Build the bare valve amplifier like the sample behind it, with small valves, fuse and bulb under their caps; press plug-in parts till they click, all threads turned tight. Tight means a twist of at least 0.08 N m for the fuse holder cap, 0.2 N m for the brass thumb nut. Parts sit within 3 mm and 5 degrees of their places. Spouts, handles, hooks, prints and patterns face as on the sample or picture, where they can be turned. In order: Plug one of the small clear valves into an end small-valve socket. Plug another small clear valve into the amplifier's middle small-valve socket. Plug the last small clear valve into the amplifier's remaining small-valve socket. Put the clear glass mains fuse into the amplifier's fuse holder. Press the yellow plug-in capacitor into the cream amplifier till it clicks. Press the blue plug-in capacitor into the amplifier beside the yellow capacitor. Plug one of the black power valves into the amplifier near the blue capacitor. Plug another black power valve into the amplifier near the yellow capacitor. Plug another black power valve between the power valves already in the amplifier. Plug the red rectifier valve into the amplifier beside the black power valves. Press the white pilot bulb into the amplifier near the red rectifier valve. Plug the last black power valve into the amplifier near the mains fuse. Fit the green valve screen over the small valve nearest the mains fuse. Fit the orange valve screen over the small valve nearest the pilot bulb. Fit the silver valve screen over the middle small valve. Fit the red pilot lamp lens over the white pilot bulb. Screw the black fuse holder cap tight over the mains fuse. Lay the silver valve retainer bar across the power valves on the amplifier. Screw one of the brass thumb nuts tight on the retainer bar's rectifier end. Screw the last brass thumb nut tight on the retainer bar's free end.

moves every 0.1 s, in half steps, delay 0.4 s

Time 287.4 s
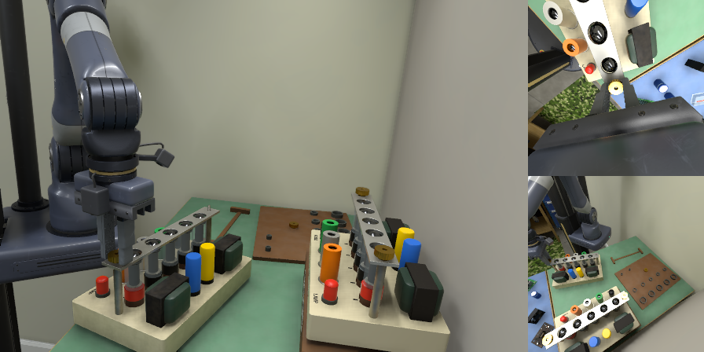C517 R452579384500600500585500447025e414479449

R502500502502604500500
R502500502502604500500
R502500502502604500500
R501500504500604498500
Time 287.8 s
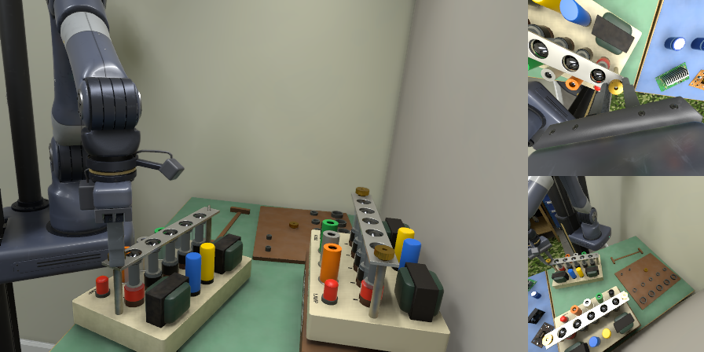C517 R452579384500600500521500402025e414479449

R501500504500604498500
R501500504502606498500
R501500504502604498500
R501500504502602498500
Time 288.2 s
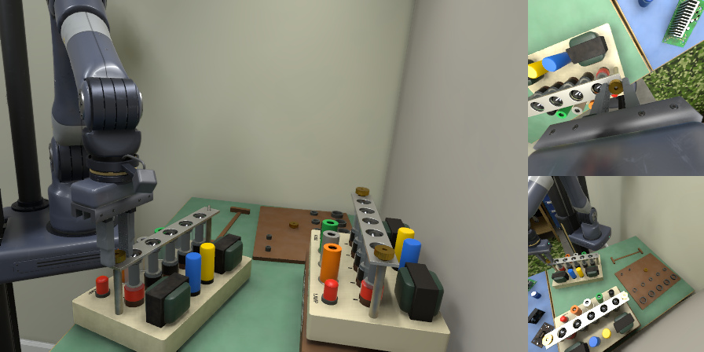C517 R452580384500600500446500416025e414479448

R503500505502604498500
R503500505502604498500
R503500505502604498500
R503500505502602498500
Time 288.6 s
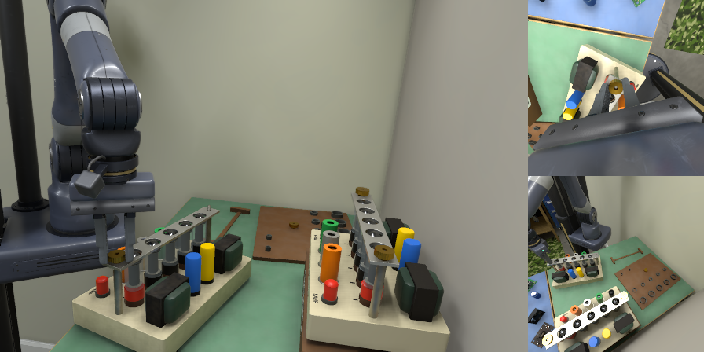C517 R452580384500600500402500479025e414479449

R503500505500606500500
R503500505500604500500
R503500505502604498500
R504500503502604498500
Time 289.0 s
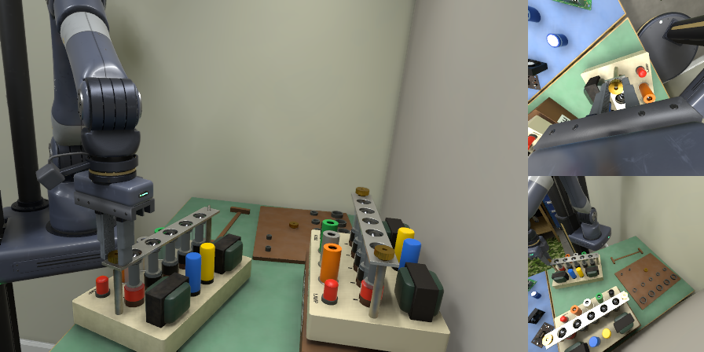C517 R452580384500600500416500554025e414479448

R504500503500604498500
R504500503500604500500
R504500503500606500500
R504500503500598498500
